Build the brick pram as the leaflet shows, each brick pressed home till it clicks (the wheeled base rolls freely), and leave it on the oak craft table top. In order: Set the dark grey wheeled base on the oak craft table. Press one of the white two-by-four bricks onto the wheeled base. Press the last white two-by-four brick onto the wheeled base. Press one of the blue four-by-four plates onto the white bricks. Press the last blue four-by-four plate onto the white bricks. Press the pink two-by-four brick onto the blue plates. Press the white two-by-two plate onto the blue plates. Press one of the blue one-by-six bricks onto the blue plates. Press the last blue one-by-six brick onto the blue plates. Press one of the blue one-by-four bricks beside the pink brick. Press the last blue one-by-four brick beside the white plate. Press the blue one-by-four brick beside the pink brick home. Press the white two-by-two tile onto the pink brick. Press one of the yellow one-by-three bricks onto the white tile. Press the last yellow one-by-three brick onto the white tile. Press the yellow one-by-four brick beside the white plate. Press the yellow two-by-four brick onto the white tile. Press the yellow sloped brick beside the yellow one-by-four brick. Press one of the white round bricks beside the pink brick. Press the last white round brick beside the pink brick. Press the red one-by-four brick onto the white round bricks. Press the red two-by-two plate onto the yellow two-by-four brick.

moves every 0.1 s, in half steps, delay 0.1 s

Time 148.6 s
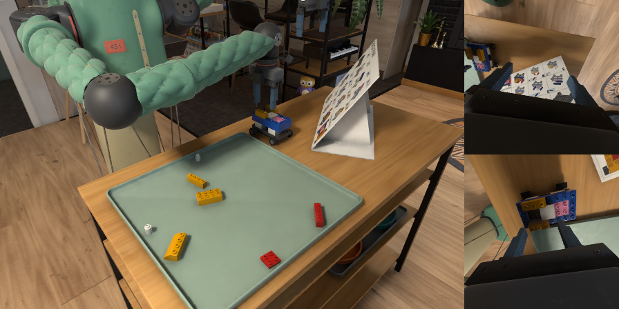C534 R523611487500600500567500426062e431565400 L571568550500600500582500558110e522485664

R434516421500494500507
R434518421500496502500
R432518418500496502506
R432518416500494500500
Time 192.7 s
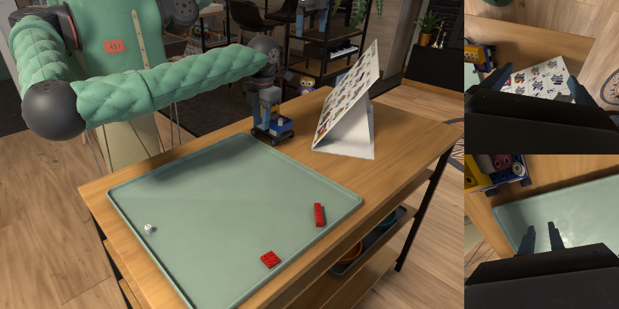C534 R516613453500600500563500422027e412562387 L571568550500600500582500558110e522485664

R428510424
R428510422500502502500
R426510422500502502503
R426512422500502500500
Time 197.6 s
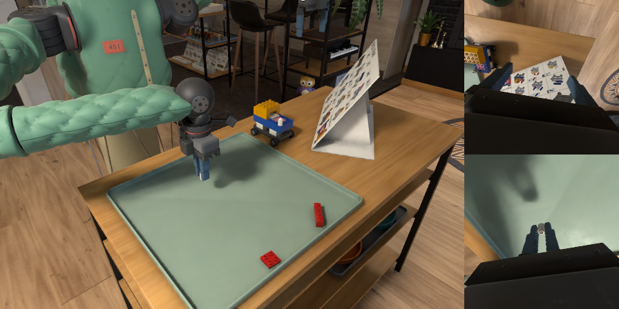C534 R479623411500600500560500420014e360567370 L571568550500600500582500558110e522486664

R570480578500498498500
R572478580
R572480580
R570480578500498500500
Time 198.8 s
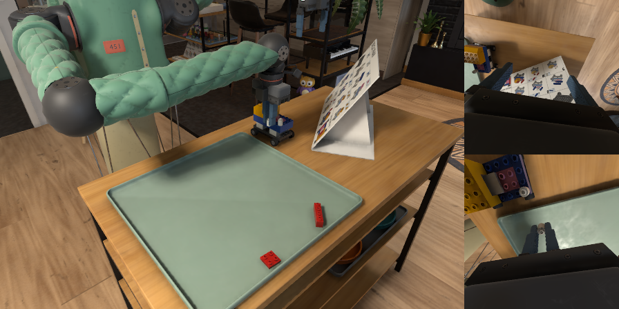C534 R527612462499600500563500422014e422562392 L571568550500600500582500558110e522485664

R568488576
R555498564
R541514549
R523524529500498498500
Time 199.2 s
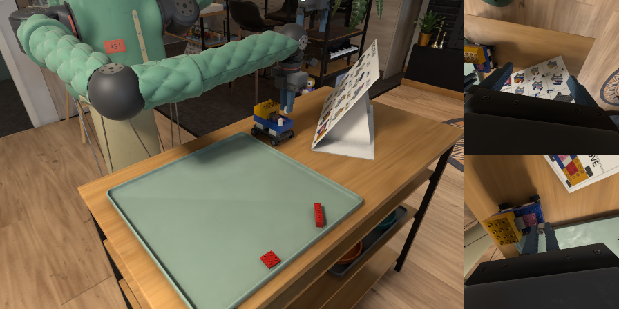C534 R541610477500600500563500423014e437561405 L571568550500600500582500558110e522485664

R507526511
R500518502
R496506500
hold
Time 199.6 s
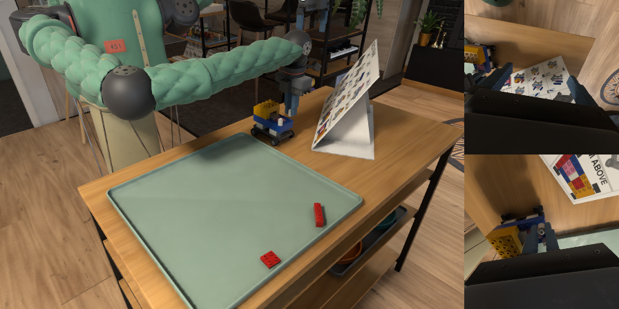C534 R545616481500600500564500423014e441563408 L571568550500600500582500558110e522485664

hold
hold
R498504500
R498508498
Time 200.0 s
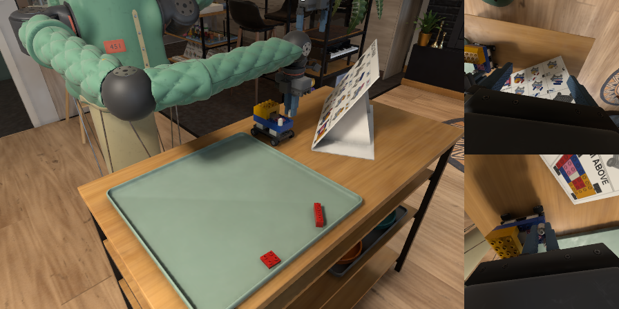C534 R545616481500600500564500423014e441564408 L571568550500600500582500558110e522485664

R498508500
R498504500
R498502502
R496500502
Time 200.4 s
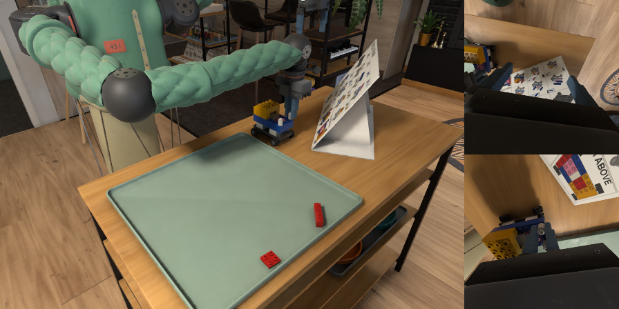C534 R545618481500600500564500423014e441565408 L571568550500600500582500558110e522485664

R496500500
R496500500
R498500500
R498500502
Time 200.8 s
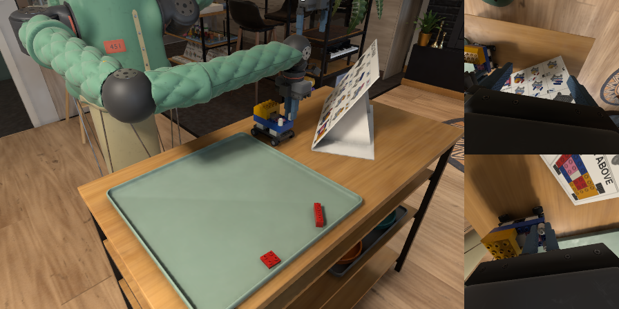C534 R545619481500600500564500423014e440565408 L571568550500600500582500558110e522485664

R498500502
hold
hold
hold
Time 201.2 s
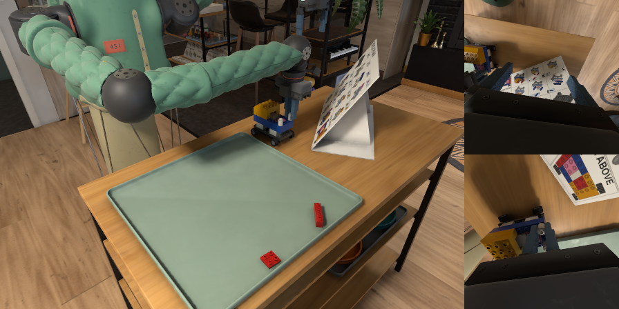C534 R545619481500600500564500423014e441565409 L571568550500600500582500558110e522485664

R498504502
R498506502
R498508502500500500500
R498508502
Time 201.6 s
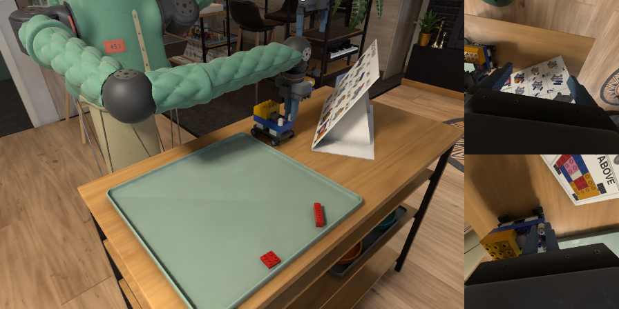C534 R545620481500600500564500423014e441565409 L571568550500600500582500558110e522485664

hold
hold
hold
R498502502
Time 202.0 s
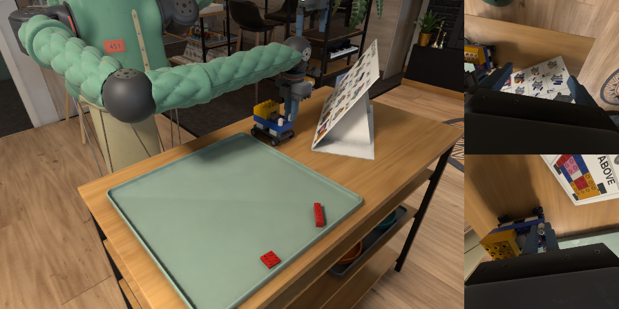C534 R545620481500600500564500423014e441565409 L571568550500600500582500558110e522485664

R498498502500500500514
R496496502500500500509
hold
hold
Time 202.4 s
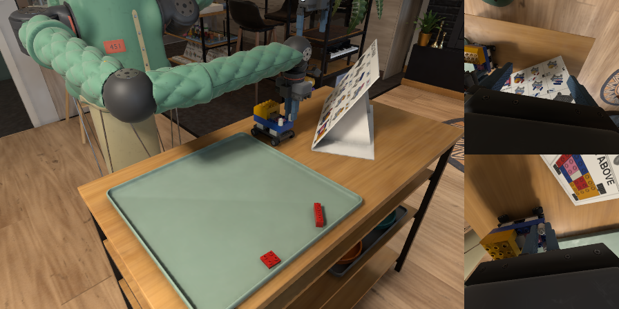C534 R545620481500600500564500423024e441565409 L571568550500600500582500558110e522485664

hold
R498496500
R498494500
R498474502
R496456496500498500500
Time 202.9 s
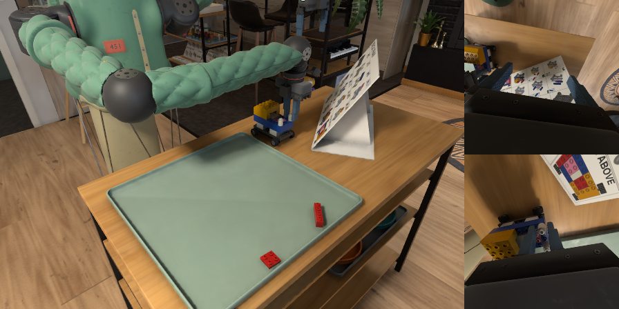C534 R545619481500600500564500423023e441565409 L571568550500600500582500558110e522485664

R498456466500490500500
R499472432500482500503
R502492408500478500500
R501508398500478498504
